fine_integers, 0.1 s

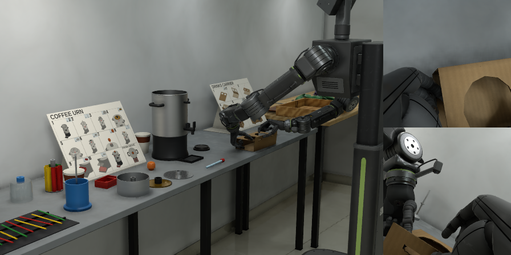R 433 -38 79, 60 44 -67, 70 10 70, 11, tips 13 22 105, 13 56 105, 6 36 62, -8 34 55, -18 33 50. L 486 22 34, -57 -64 -51, -67 1 74, 36, tips 13 -5 104, 13 -71 105, 5 -37 63, -8 -34 55, -18 -33 50. Base. Camera -777 2280 641, 56 -80 -20, -82 -58 0
43333,-3752,7940,15926,21348,11370,1131,1286,2245,10459,1272,5642,10505,558,3631,6212,-839,3382,5523,-1800,3263,5003,48645,2172,3377,17024,-12494,-1177,3621,1342,-511,10395,1318,-7097,10519,488,-3687,6273,-831,-3383,5545,-1813,-3268,5001,0,0,0

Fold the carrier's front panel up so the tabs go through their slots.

43800,-3835,7904,15934,21357,11359,845,1197,2493,10409,1266,5631,10503,554,3640,6231,-841,3386,5538,-1755,3285,4920,48633,2256,2749,16997,-12316,-1413,5129,1245,-604,10399,1189,-10385,9551,490,-3688,6284,-837,-3419,5589,-1725,-3277,5054,-3,0,-1
